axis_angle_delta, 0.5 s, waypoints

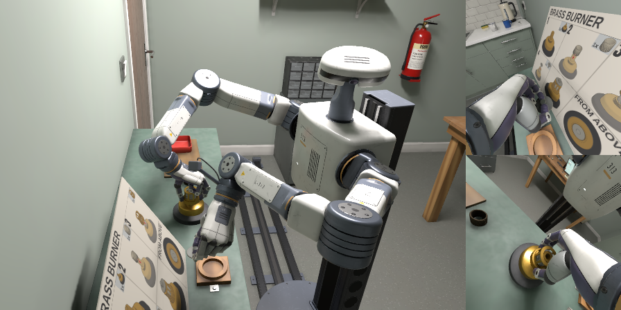R 478 -101 68, -1 -1 -100, -100 0 1, 43, tips 15 17 124, 25 74 125, 7 76 125, -10 42 56, -22 41 51. L 541 218 138, 42 -12 -90, -27 -96 0, 3, tips 18 -33 106, 18 -58 108, 6 -45 63, -10 -43 56, -22 -42 51. Base. Camera 687 856 772, -29 -82 -49, -95 31 5

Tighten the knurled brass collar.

right position: -0.1 0.1 0.0; rotation: 0.00 0.00 -1.00 58.8; gripper: 2.8; thumb: 0.4 4.5 -1.8; index: -0.3 -2.4 -0.7; middle: -0.1 -2.4 -0.9; ring: 0.0 0.0 0.0; little: 0.1 -0.1 0.1
left position: 0.0 0.0 0.0; gripper: 0.0; thumb: 0.0 -0.3 -0.1; index: 0.1 0.5 -0.3; middle: 0.0 0.0 0.0; ring: 0.0 0.0 0.0; little: 0.1 0.1 0.1
base: 0.0 0.0 0.0
